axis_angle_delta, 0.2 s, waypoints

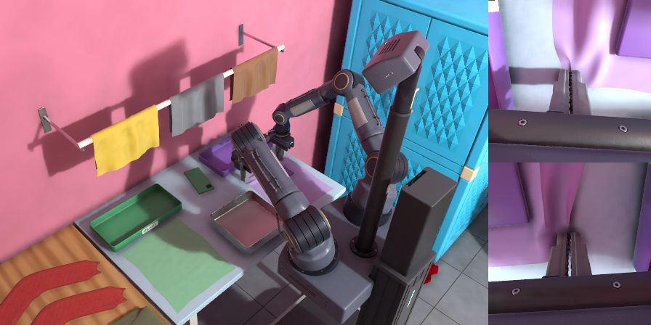R 563 -247 13, 0 -1 -100, 100 2 0, 3. L 565 -42 13, 1 -1 -100, -100 -2 -1, 1. Base. Camera -486 996 1351, 54 -53 -65, -69 -72 2

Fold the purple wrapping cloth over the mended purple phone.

right position: 0.0 -0.1 -0.4; rotation: 0.74 0.67 -0.08 0.2; gripper: 0.6
left position: -0.1 0.1 -0.4; rotation: 0.78 0.63 0.06 0.2; gripper: 0.0
base: 0.0 0.0 0.0
